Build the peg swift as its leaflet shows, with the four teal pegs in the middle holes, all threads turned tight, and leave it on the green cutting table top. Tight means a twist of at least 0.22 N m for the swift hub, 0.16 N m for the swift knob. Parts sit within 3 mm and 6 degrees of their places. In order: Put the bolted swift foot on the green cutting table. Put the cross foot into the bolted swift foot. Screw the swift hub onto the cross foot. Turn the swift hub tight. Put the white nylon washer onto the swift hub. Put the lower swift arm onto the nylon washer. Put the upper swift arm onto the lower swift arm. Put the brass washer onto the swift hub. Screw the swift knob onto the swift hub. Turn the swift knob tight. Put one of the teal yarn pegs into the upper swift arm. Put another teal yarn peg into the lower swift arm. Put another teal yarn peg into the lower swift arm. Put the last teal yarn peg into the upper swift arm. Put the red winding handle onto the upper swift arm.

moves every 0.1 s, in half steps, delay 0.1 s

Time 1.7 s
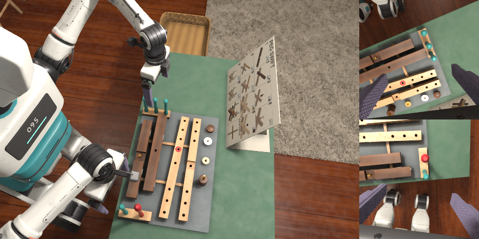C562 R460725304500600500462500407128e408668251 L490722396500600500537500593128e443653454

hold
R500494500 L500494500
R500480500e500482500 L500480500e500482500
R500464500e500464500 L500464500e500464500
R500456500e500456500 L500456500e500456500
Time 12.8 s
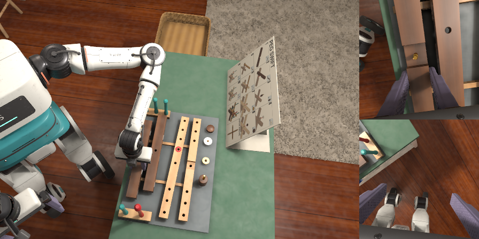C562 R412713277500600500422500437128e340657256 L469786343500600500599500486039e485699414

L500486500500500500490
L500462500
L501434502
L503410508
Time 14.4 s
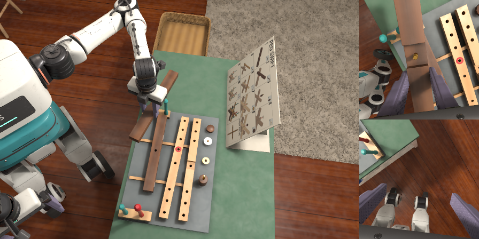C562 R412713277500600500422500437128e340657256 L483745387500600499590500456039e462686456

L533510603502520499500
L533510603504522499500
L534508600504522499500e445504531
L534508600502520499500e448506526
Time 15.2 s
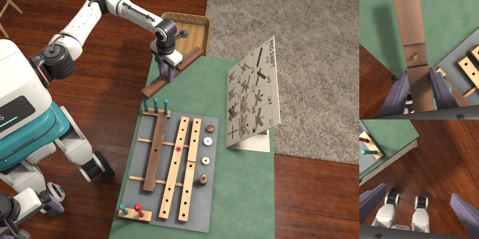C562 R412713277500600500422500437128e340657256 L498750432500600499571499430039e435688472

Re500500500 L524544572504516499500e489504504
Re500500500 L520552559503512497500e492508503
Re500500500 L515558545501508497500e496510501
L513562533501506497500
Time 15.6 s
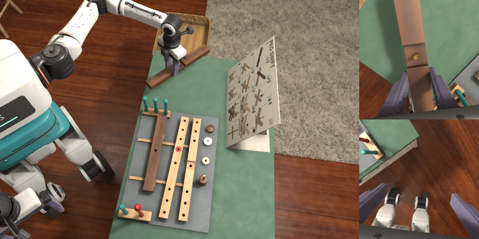C562 R412713277500600500422500437128e340657256 L502761447500600499563500422039e432689473

L510562522502506499500
L505560515
L504558511499502498500
L503556508e508514497
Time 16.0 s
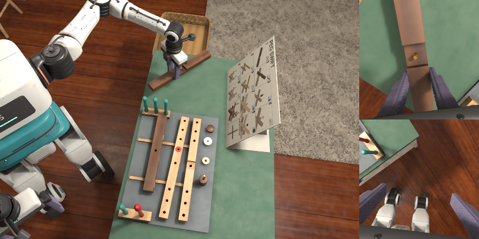C562 R412713277500600500422500437128e340657256 L504775452499600500560500420039e434691473

Re500498500 L501550504e509516495
L501544502e507516496
L502536499
L500526500
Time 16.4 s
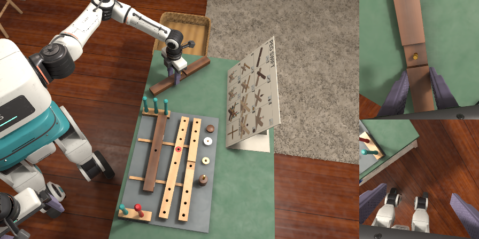C562 R412713277500600500422500437128e340656256 L504786453500600499560500420039e436694472

L500514500502500499500
L500510500
L500506500
hold
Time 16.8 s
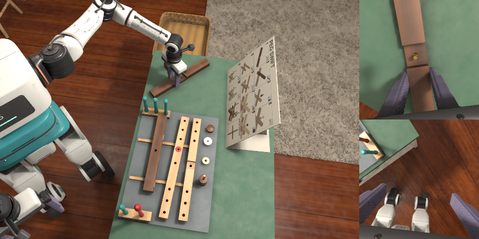C562 R412713277500600500422500437128e340656256 L504790453500600500560500420039e437695471

hold
L500502500500500500517
hold
hold
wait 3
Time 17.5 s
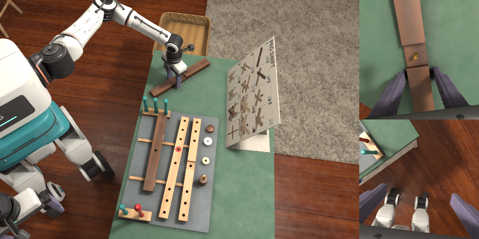C562 R412713277500600500422500437128e340656256 L505790453500600500560500420056e437695471

L500488500
L500470500
L502448493
L505428484500498500500
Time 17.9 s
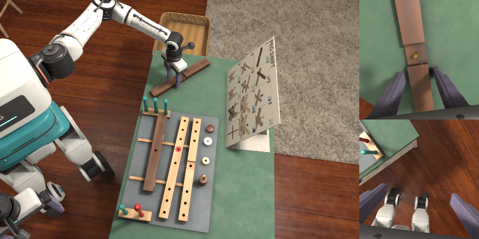C562 R412713277500600500422500437128e340656256 L505786453500600500560500420056e436694472

L512430462500492500500e508492497
L522452435500486500500e530498490
L530474414500482500500e554500478
L531490405501482502500
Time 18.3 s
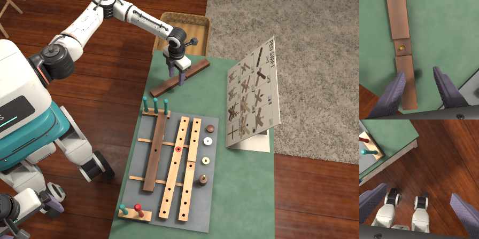C562 R412713277500600500422500437128e340657256 L508773442501600500566500425056e438691471

L532496402500482500500
L528502404500480500500
L526500402498480501500
L520500402498480501500
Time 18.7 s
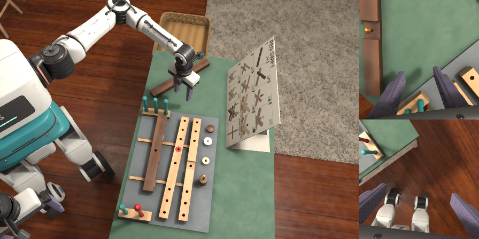C562 R412713277500600500422500437128e340656256 L515772420500600500576500435056e453690464

L511500401500480500500
L499498399500480500500
L487498399500478500500
L473498403499478498500
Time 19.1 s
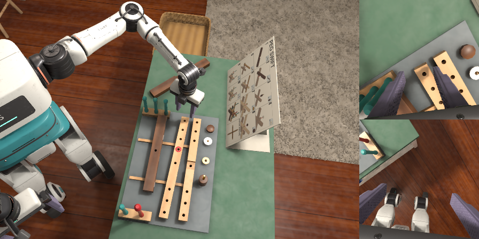C562 R412713277500600500422500437128e340656256 L517772398500600500586500448056e466689453

L463498409497478499500
L453500412498478501500
L446500415500480500500
L439498421500482500500
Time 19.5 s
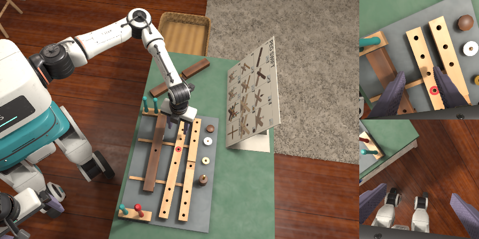C562 R412713277500600500422500437128e340656256 L508772378500600500593500463056e473688444

L437500426498482501500
Re500500500 L438502428498482501500e524494454
L441504431499482503500e525492449
L444504435499484503500e524496445
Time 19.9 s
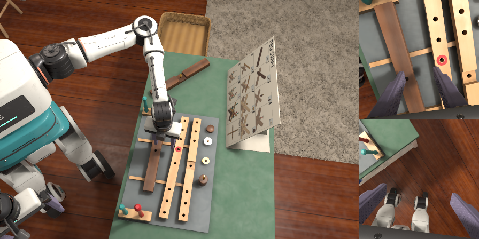C562 R412713277500600500422500437128e340656256 L494772361501600500597499476056e479688434

L453512448500486500500e519500451
L469520464500490500500
L483518481
L494510494
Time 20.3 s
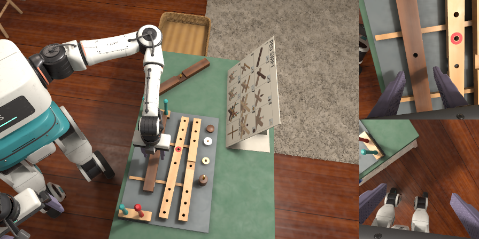C562 R412713277500600500422500437128e340656256 L485775351500600501599500485056e483688424

hold
L500500500
hold
hold
L500518500
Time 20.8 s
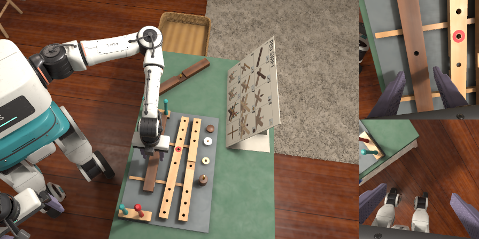C562 R412713277500600500422500437128e340656256 L485776350500600500599500485056e484688423

L501538497
L501546497
L500542500
L500524500
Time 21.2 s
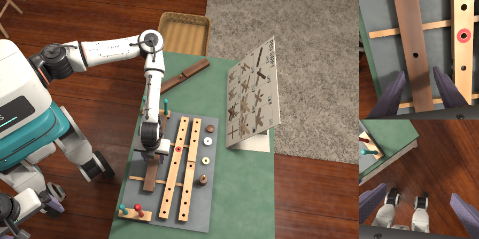C562 R412713277500600500422500437128e340656256 L485784350500600500599500485056e484690421

hold
hold
L498500501500500500460
L500500500500500500460
L500500500500500500460
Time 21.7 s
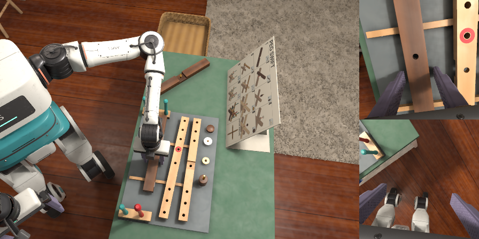C562 R412713277500600500422500437128e340656256 L485786350500600500599500485056e484691420

L500500500500500500460
L500500500500500500490
L500500500500500500490
L500496500500500500490
L500474500
L500446500
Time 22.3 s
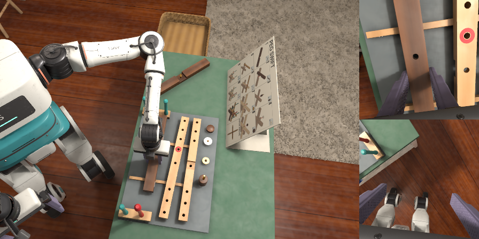C562 R412713277500600500422500437128e340656256 L485786350500600500599500485039e484691420

L500420500
L501402502500498500500
L501394504e493472517
L502394506e494472513
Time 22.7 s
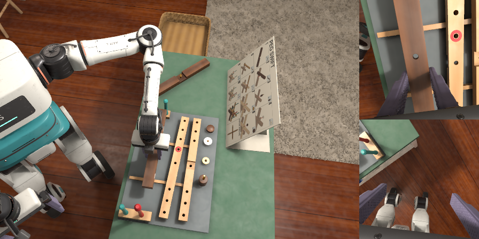C562 R412713277500600500422500437128e340656256 L485769350500600500599500486039e483687424

L503394508e495476510
L505394513503498501500
L508396523502494499500
L512408534500492500500
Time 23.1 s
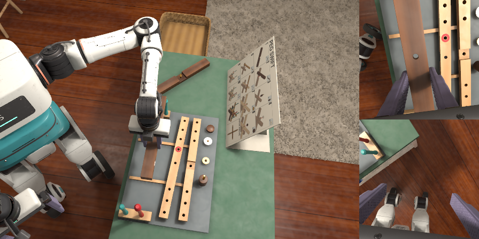C562 R412713277500600500422500437128e340656256 L486745352500600500599500487039e482682427

L520450559500486500500
L530496583502482499500
L534524594503480501500
L532532595503478501500
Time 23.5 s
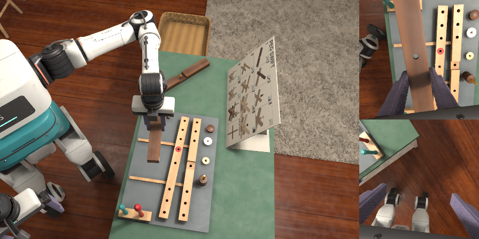C562 R412713276500600500422500437128e340656256 L490734365500600499600500497039e477683438

L532536595502478499500
L532536595502478499500e447532560
L532534595502478499500e450532551
L532534595502478499500
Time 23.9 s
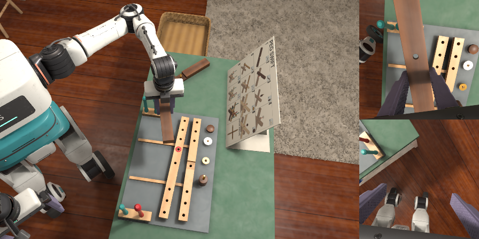C562 R412713277500600500422500437128e340657256 L497742386500600500599500514039e466690453

L532536595502478499500
L532536593502480499500
L531536591502480499500
L531536591502480499500e462516524
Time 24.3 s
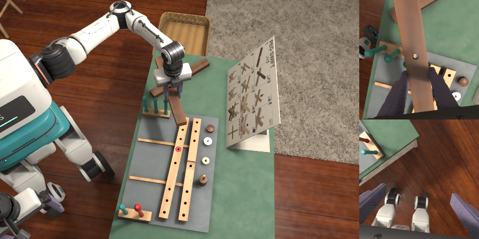C562 R412713277500600500422500437128e340657256 L504750407500600499595500530039e454695462

L530536587502480499500
L528536583502480499500
L528540581502482499500
L526540578502484499500
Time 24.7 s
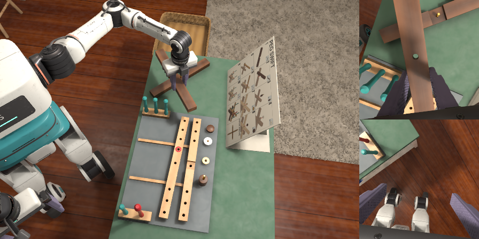C562 R412713277500600500422500437128e340656256 L511759427499600500590501544039e447697466

L524542572502484499500e492508503
L523544568502484499500e499514498
L521550561502486499500e501510497
L517554549502488499500e505506496
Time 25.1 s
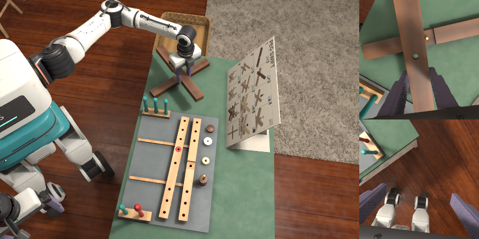C562 R412713277500600500422500437128e340656256 L516769444499600500584501555039e445699467

L512550530e505504496
L506544513502496499500
L501526504
hold
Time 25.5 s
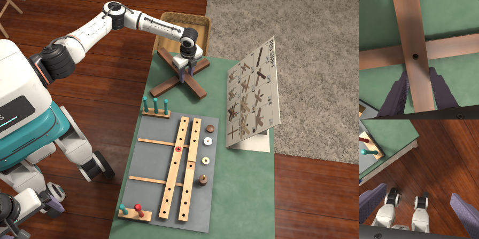C562 R412713277500600500422500437128e340657256 L519781451499600500580500560039e447700466

hold
hold
L500504500500502500500
L500512500500504500500
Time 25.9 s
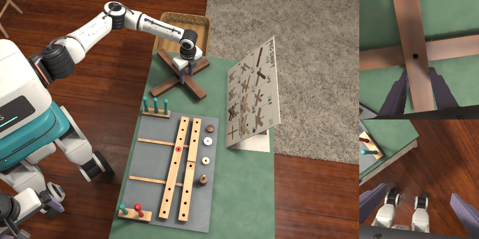C562 R412713277500600500422500437128e340656256 L519782451500600500580500560039e447700466

L500516500
L500518500
L498518501
L500518500
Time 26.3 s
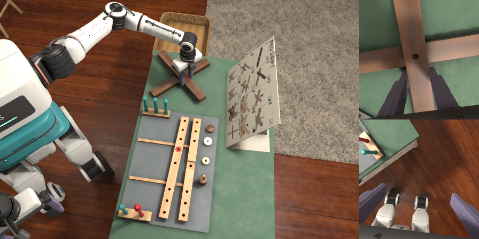C562 R412713277500600500422500437128e340656256 L519786451500600500581500559039e447701466

L500518500
L500518500
L500510500
hold
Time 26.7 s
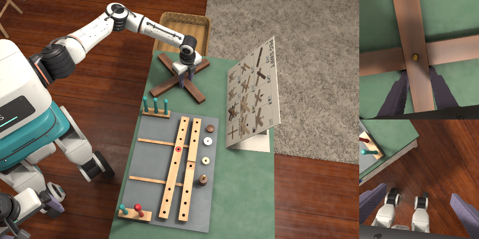C562 R412713277500600500422500437128e340656256 L519790451500600500581500559039e448701465

hold
L500500500500500500515
hold
hold
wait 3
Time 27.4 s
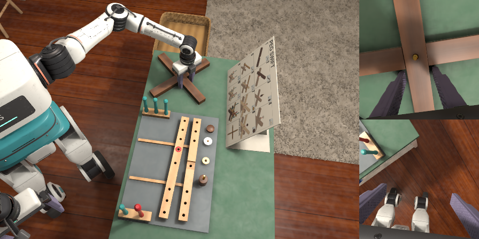C562 R412713277500600500422500437128e340656256 L519790451500600500581500559054e448701465

L498490501
L500470500
L501446491500498500500
L501428478500492500500e495496504
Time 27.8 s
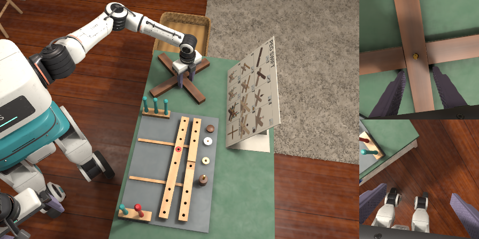C562 R412713277500600500422500437128e340657256 L519787451500600500581500559054e448700466

L504422461500486500500
L508430438501480502500
L510446418501474502500
L510464406500470500500
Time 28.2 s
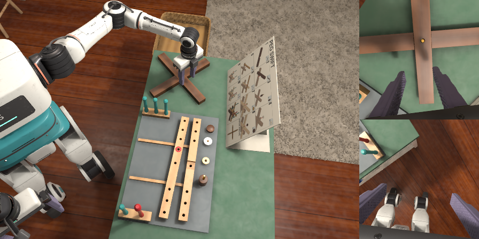C562 R412713277500600500422500437128e340656256 L520771442500600500574500567054e449698465

L511478401500468500500
L512488399498466501500
L514492398498466501500
L514496398498466501500
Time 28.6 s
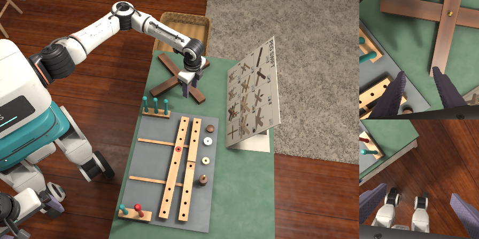C562 R412713277500600500422500437128e340656256 L523765421500600501556499583054e458695459

L512496399498466501500
L512496399498466501500
L513496401500466500500
L513496401500466500500
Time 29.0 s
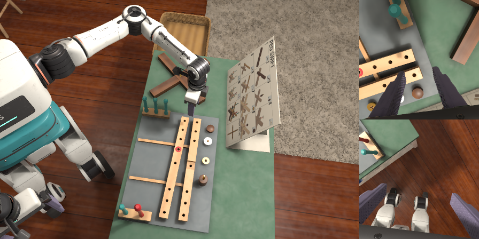C562 R412713277500600500422500437128e340656256 L526764398500600500532500595054e470689448

L513496401498466501500
L513498401497468499500e536476426
L511498403499468498500e533476423
L512496405499468498500e528480421
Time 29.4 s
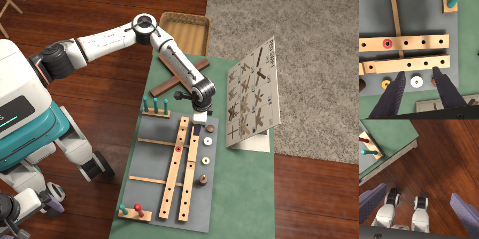C562 R412713277500600500422500437128e340656256 L529764376499600500507500600054e480684432

L511498409500470500500
L511498409497472499500
L510500412497472499500
L511500414499472498500
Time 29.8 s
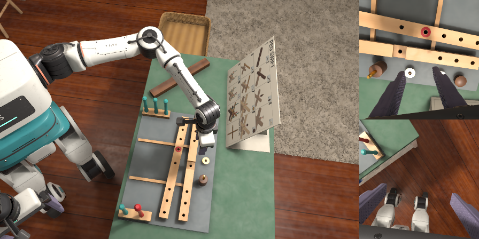C562 R412713277500600500422500437128e340656256 L531763355500600500483500599054e486681413

L511500416500472500500
L511504420500474500500
L508508432499478498500
L507516451499484498500
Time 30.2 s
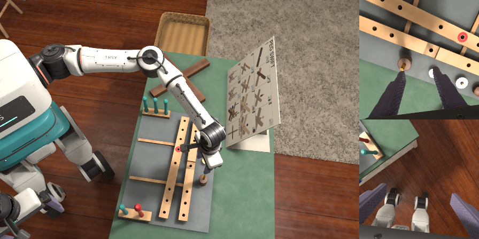C562 R412713277500600500422500437128e340656256 L534764337499600501462499593054e487682393

L505516471497490499500
hold
hold
hold
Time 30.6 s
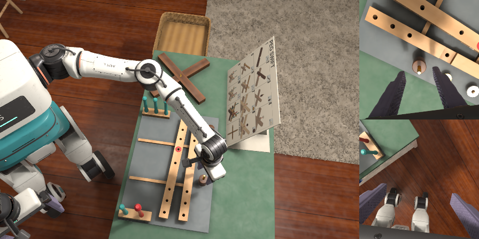C562 R412713277500600500422500437128e340656256 L535766329500600500455500589054e486685385

hold
L500516500e500500494
L500534500
L500548500
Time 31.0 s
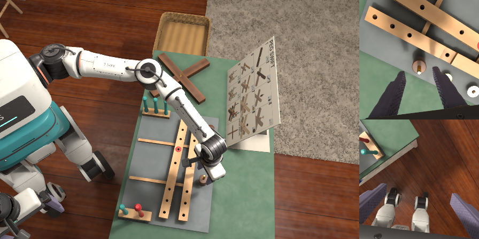C562 R412713277500600500422500437128e340656256 L535768329500600500455500589054e486685385

L500554500
L500554500
L500550500
L502544499
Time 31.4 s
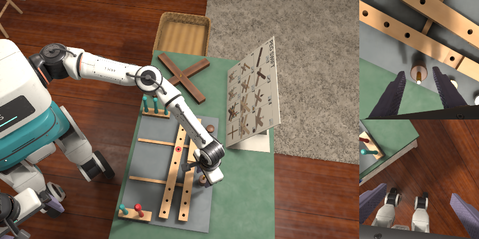C562 R412713277500600500422500437128e340656256 L535779329500600500455500589054e486691382

L501536497
L500520500
hold
L500500500
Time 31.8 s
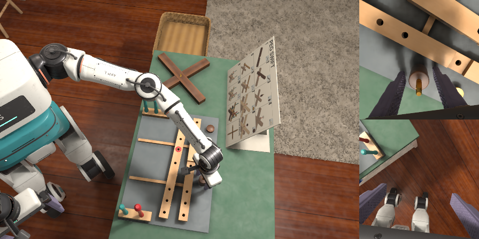C562 R412713277500600500422500437128e340656256 L535787329500600500455500589054e485695380

hold
L500500500502500499477
hold
L500500500500500500500
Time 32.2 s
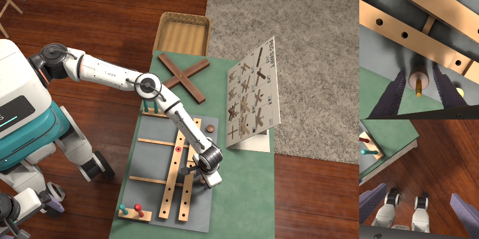C562 R412713277500600500422500437128e340656256 L535787329500600500455500589054e485695380

hold
hold
hold
hold
